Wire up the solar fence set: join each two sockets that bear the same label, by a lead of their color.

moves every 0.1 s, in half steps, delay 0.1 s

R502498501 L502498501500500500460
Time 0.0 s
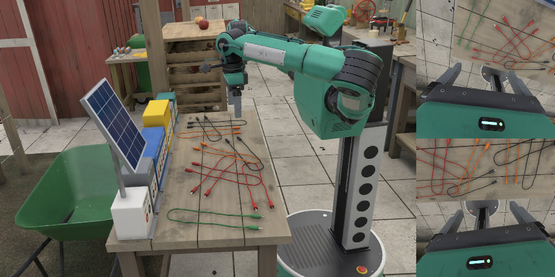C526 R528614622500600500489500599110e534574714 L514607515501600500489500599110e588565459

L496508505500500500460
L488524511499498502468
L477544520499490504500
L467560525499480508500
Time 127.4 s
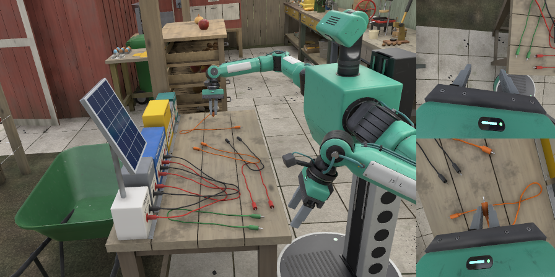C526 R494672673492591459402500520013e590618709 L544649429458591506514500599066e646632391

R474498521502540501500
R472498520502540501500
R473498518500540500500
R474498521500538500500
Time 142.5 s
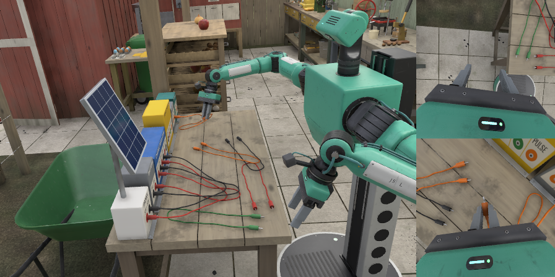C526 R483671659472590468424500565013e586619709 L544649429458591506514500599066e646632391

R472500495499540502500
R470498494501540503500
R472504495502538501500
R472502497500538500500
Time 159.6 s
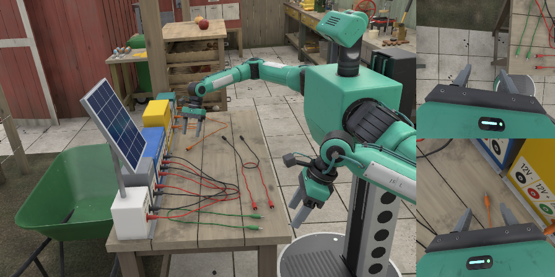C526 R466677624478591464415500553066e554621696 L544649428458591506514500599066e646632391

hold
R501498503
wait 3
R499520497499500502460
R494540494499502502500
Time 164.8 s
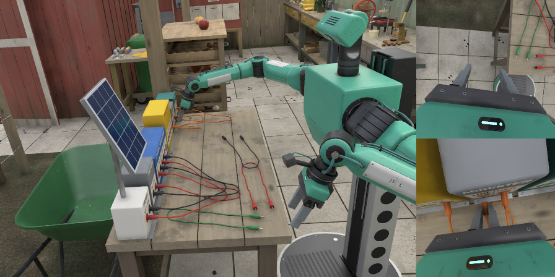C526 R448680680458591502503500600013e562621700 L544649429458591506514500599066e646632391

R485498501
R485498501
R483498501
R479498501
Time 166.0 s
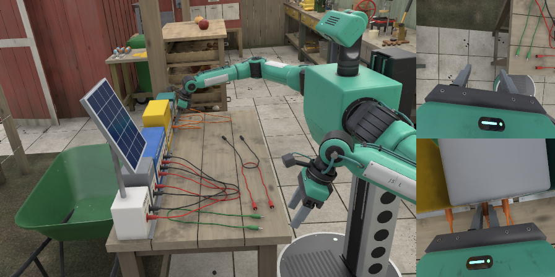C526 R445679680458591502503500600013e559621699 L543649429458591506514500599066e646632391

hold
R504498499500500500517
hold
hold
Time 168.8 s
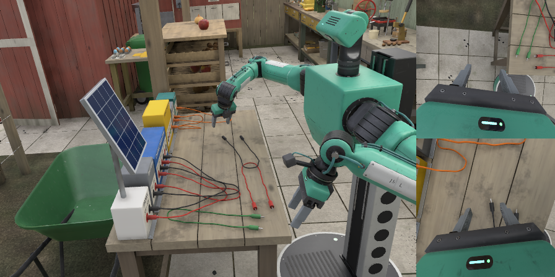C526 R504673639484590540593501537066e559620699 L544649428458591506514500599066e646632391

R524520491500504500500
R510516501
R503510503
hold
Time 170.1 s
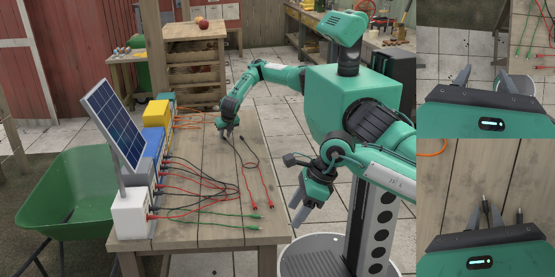C526 R507691641486591539593499535026e559625699 L544649429458591506514500599066e646632391

R501504503
hold
R502500501500500500474
hold
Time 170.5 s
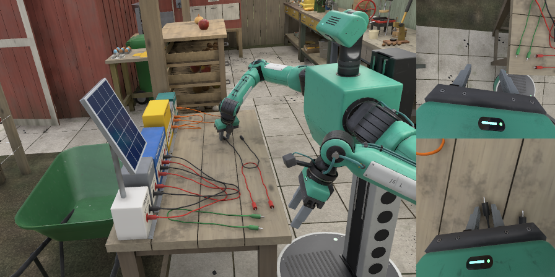C526 R506693642485591539593500536026e560625699 L544649428458591506514500599066e646632391

hold
hold
R504498501
R504480501
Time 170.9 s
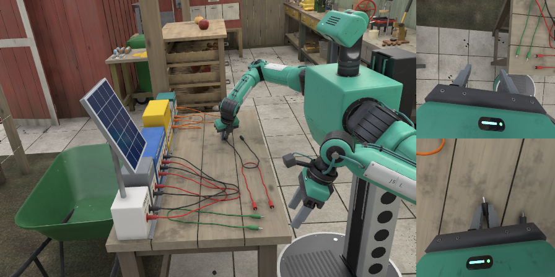C526 R506693642485591539593500536013e560625699 L544649428458591506514500599066e646632391

R502458501500498500500
R496432499500490500500
R494420494502482501500
R484424484502472501500e494476498
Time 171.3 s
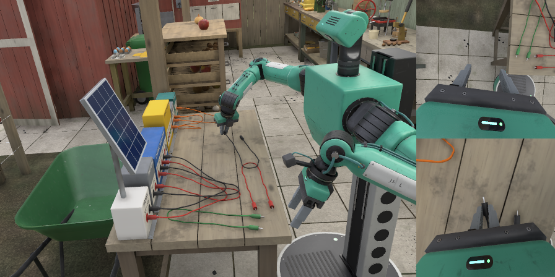C526 R506683641483591538592500540013e561623700 L544649428458591506514500599066e646632391

R473440472500466500500e484480492
R459460457500462500500e466488482
R452478448500462500500e454494474
R449490443500462500500e451494471
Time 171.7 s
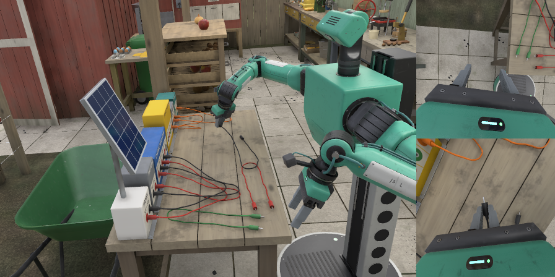C526 R499672634474591533578500562013e558620698 L544649428458591506514500599066e646632391

R449498443499462502500
R451498444499462502500
R451498444500462500500
R450498441500460500500
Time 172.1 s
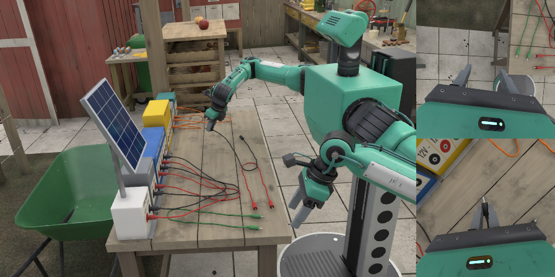C526 R488671622466591525558500581013e548619692 L544649428458591506514500599066e646632391

R450500441497460501500
R451502444497462501500
R450504448500462500500
R446508453500462500500
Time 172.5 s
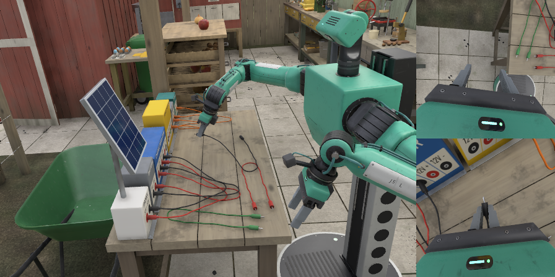C526 R477671609461591514532500595013e540620686 L544649428458591506514500599066e646632391

R442514458500464500500e471500474
R439526474499468502500
R437532488499474502500
R442530498500484500500
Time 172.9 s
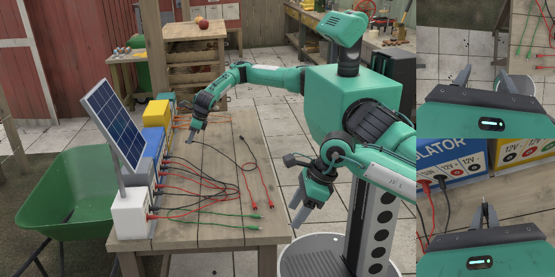C526 R464676601459591504508499600013e534620680 L544649428458591506514500599066e646632391

R449518502
R463508503499498502500
R479500501
R491496501
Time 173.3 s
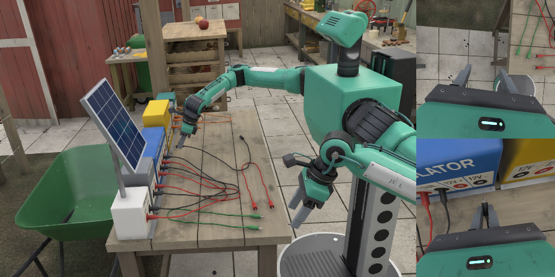C526 R454680601458591501502500600013e531623676 L543649428458591506514500599066e646632391

hold
hold
hold
R496500501
R485500501498500499500
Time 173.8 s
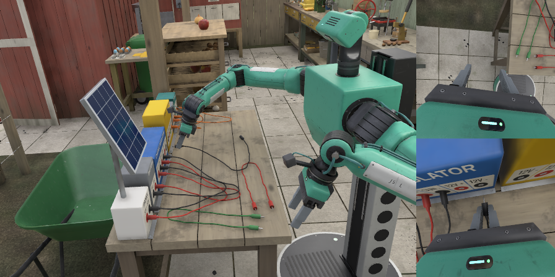C526 R453680601458591501502500600013e530623676 L544649428458591506514500599066e646632391

R479498499
R477498501
R479498501
R482498503
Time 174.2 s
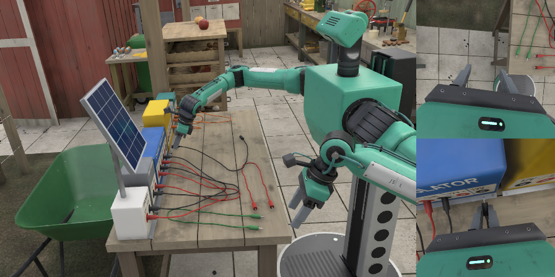C526 R449680601458591501502500600013e529624674 L544649428458591506514500599066e646632391

R485498501
R484498503
R484498503
R482498503
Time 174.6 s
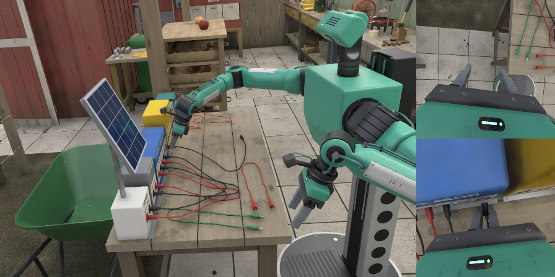C526 R445680601459591501502500600013e527624672 L544649428458591506514500599066e646632391

R482498503
R478500503
R480500502
hold
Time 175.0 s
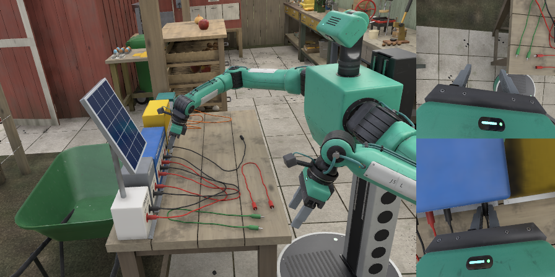C526 R443680601460592501502500600013e526624670 L544649428458591506514500599066e646632391

hold
R494500504
R505498504
R508498503
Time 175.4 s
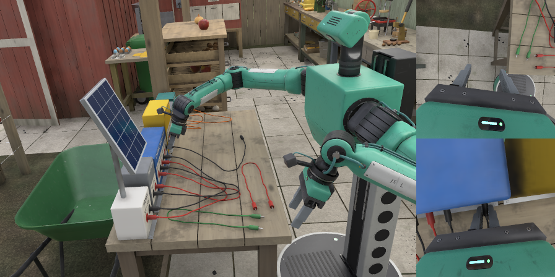C526 R443680601460592501503500600013e526624670 L544649428458591506514500599066e646632391

hold
hold
hold
R504498501
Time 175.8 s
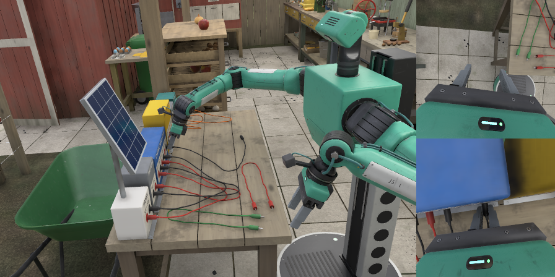C526 R443680601458591501502500600013e526624671 L543649428458591506514500599066e646633391

hold
hold
hold
R504498501500500500517
hold
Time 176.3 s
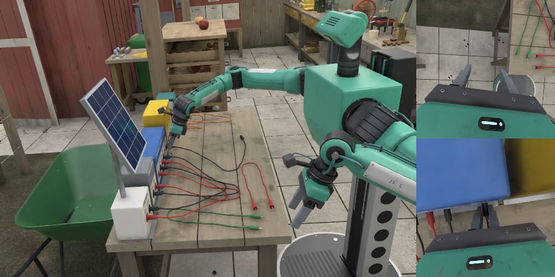C526 R443680601458591500502501600013e526624671 L543649428458591506514500599066e646633391

hold
hold
R502498501
R512486502
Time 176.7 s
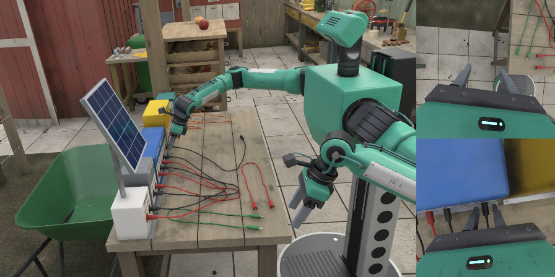C526 R443680601458591501502500600030e527624671 L544649428458591506514500599066e646633391

R524474504
R546464502
R565462500500502500536
R580468499
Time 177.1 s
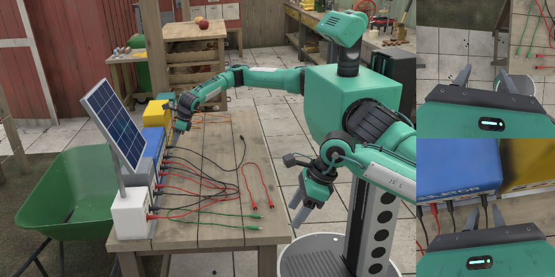C526 R450674601458591501502500600030e529623674 L544649428458591506514500599066e646633391

R586480501e529488533
R576488500
R559492500
R538496500
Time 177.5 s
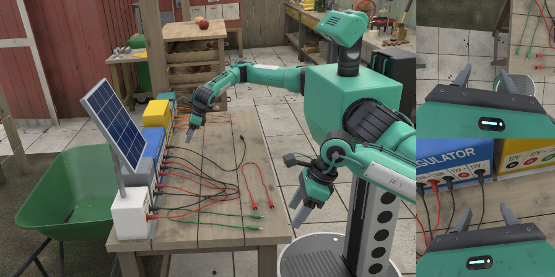C526 R466670601458591501503500600066e534620681 L544649428458591506514500599066e646632391

R523498501
R513498500
hold
hold
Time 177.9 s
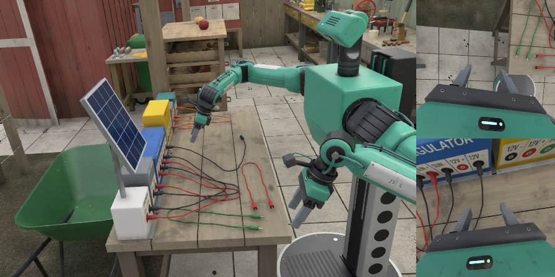C526 R470670601458591501503500600066e536620683 L544649428458591506514500599066e646632391

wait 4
R500498500
hold
hold
hold
B501503500
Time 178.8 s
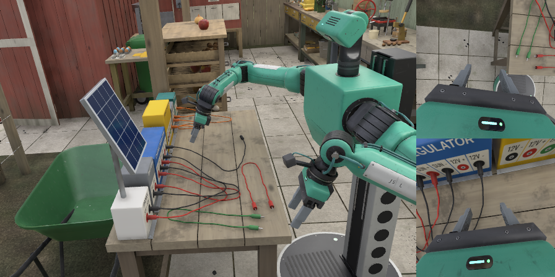C526 R470670601458591501503500600066e536620682 L544649428458591506514500599066e646632391

B502513500
B504529500
R502496494502500501500 B506543500
B507549500
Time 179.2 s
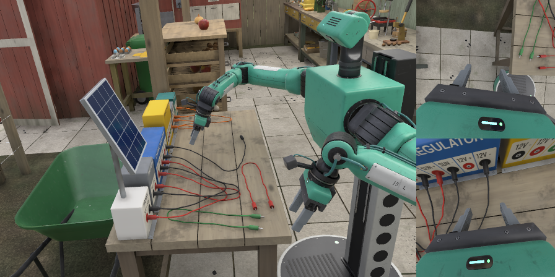C526 R469670594458591500503501600066e536620677 L543648422458591505514501599066e646632385

B506545500
B505533500
B502516500
R502502513
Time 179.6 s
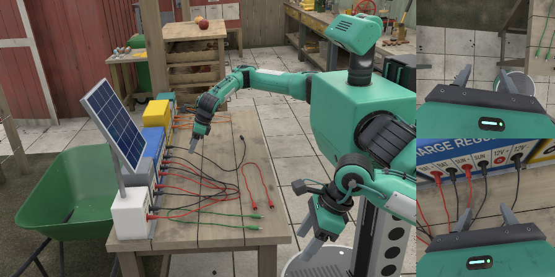C526 R469669575458591502503499600066e535620658 L543650402458591507514499599066e646632366

hold
hold
hold
hold
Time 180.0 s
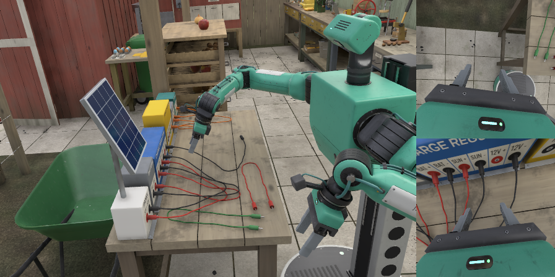C526 R469670576458591501503500600066e536620657 L543648404458591506514501599066e646632366

hold
hold
hold
hold
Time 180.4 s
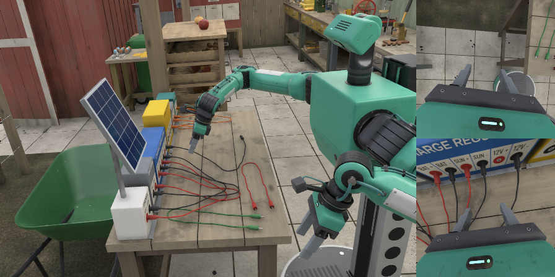C526 R469670575458591501503500600066e535620657 L543649403458591506514500599066e646632366

R518498516500502500500
R534500532500508500500
R550500546500520500500
R556500554500530500500
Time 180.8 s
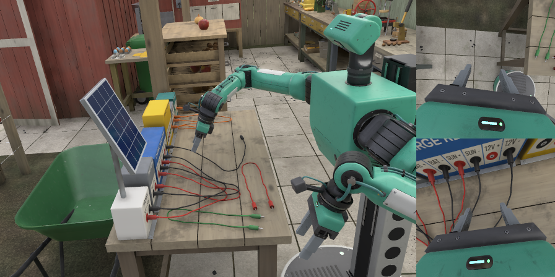C526 R474670580458591503507500600066e538620660 L543649403458591506514500599066e646632366

R556500554500536500500
R553502551500540500500
R553502551500540500500
R553502551500540500500
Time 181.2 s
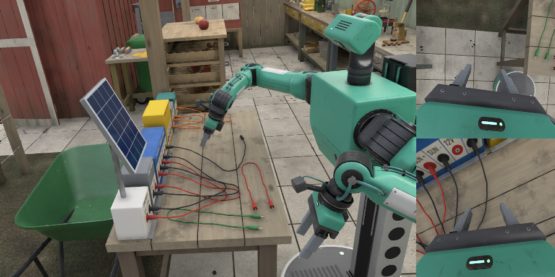C526 R485670591460591514534500594066e546621666 L543649403458591506514500599066e646632366

R555500552500540500500e534494524
R555500552500540500500e535494522
R553500551500540500500e534496519
R553502549500538500500
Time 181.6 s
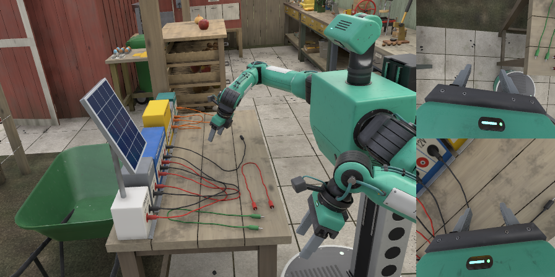C526 R496671602466591525560500580066e554620671 L543649403458591506514500599066e646632366

R553502549500538500500
R555500550501540498500
R555500550501540498500
R553502549500540500500
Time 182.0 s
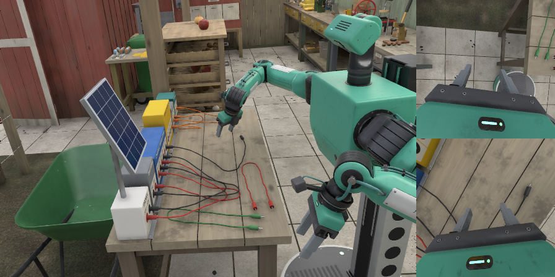C526 R508671612475591534580500559066e563620676 L543649403458591506514500599066e646632366

R556502548500540500500
R556502548500540500500
R555504550502538501500
R555508552500536500500
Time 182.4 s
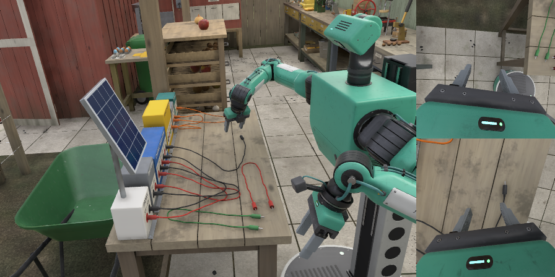C526 R519672623486591540594501533066e573620680 L543649403458591506514500599066e646632366

R550514552501526498500
R541520547501516498500
R524520531
R508516515
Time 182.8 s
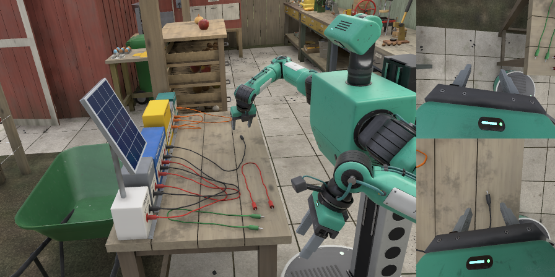C526 R528676633493591542599500517066e587619684 L543649403458591506514500599066e646632365

R501510504
hold
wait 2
R502498501
R502502501499500502460
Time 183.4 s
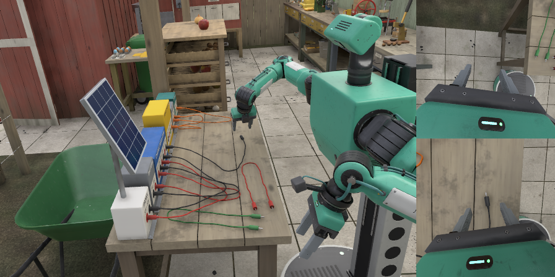C526 R529677634493591542599500517066e589619684 L543649403458591506514500599066e646632365

R504518506
R505538510
R505556516
R504562520
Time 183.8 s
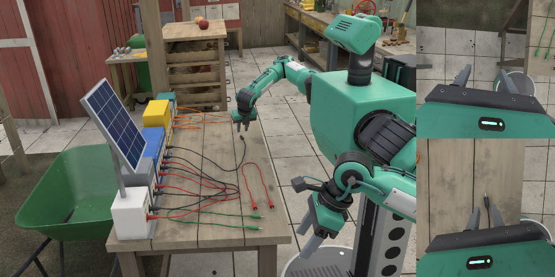C526 R529682635493591542599500517026e590619684 L543649403458591506514500599066e646632365

R502552520
R499534515
R499514508
R501504503
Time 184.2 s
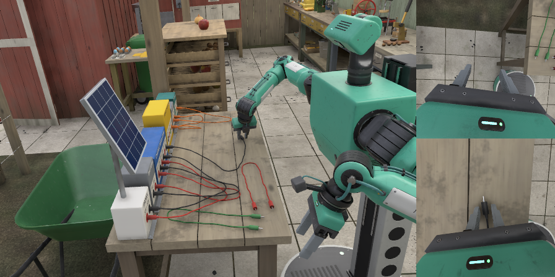C526 R529692639493591542599500517026e591619684 L543649403458591506514500599066e646632365

hold
R502500501500500500474
hold
hold
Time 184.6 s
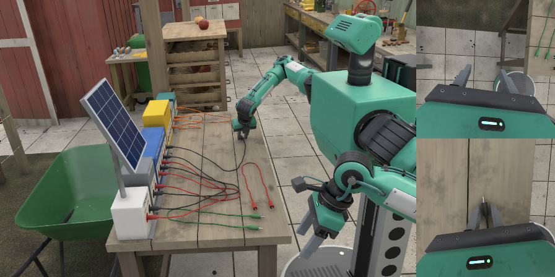C526 R529693639493590542599500517014e591619684 L543649403458591506514500599066e646632365

hold
R499498502
R499480502
R500456500499498502500
R498430499500490500500
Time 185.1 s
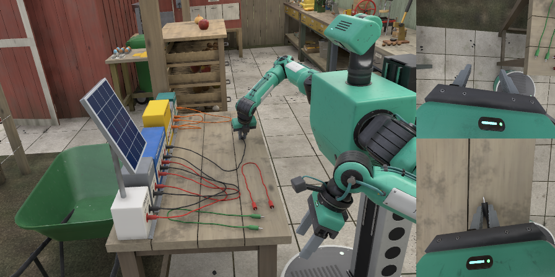C526 R529693639493591542599500517014e592619685 L543649403458591506514500599066e646632365

R492418497500480500500
R477424494500470500500
R459442491500464500500
R444464486500462500500
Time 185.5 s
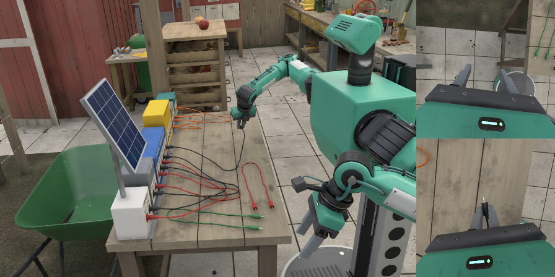C526 R526676638487591540595501530014e596618685 L543649403458591506514500599066e646632365

R434480483500460500500
R430492481502460501500
R428496481502462501500
R428500481499460502500
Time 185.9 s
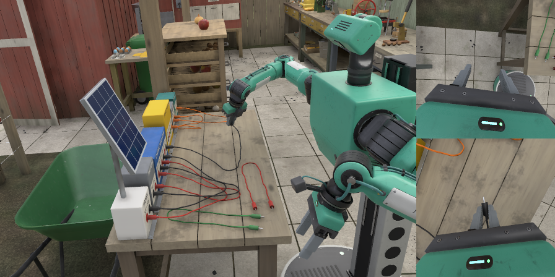C526 R514671636478591535585500553014e589619684 L543649403458591506514500599066e645632365

R430500481499460502500e464500494
R432498482500460500500e464500494
R431498479500462500500e463500492
R431500479499462502500e463504492
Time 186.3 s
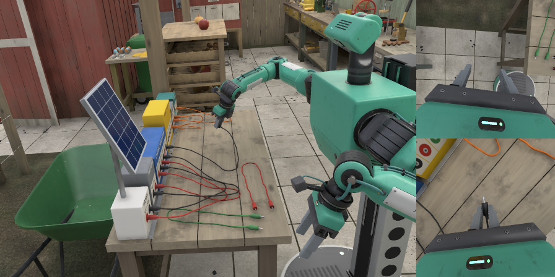C526 R499671631468591528566500575014e580619682 L543649403458591506514500599066e646632366

R431498479499460502500e463500490
R433500480500460500500
R432502482500460500500
R432508482500460500500
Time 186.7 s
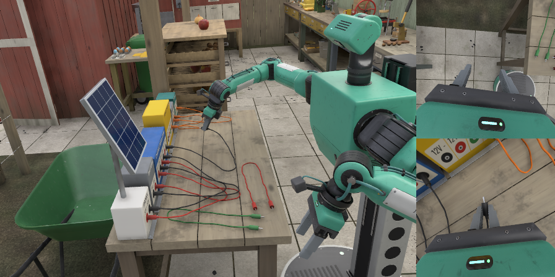C526 R484671627461591517541500591014e572620680 L543649403458591506514500599066e646632366

R434512484499462502500
R432524488499466502500
R430532494500470500500
R435530498500482500500
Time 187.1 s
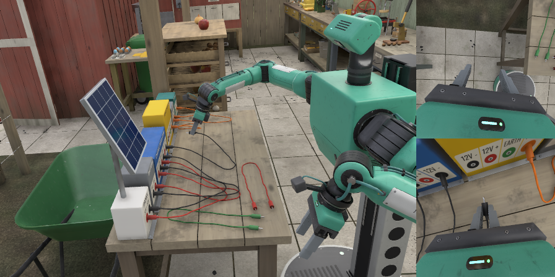C526 R469674623458591505514500599014e564621677 L543649403458591506514500599066e646632366

R445520501
R461508502499498502500e470500484
R477500501
hold
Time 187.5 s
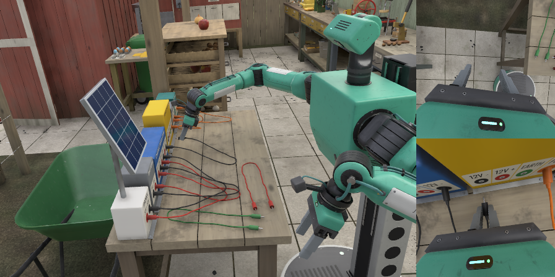C526 R455680623458591500502501600014e556623672 L543649403458591506514500599066e646632366

R499498502
hold
hold
hold
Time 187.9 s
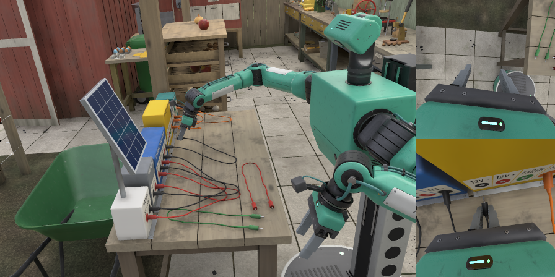C526 R453680623458591500502501600014e555623672 L543649403458591506514500599066e646632366

hold
hold
R504498499
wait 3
R496498501500502500500
R487496502
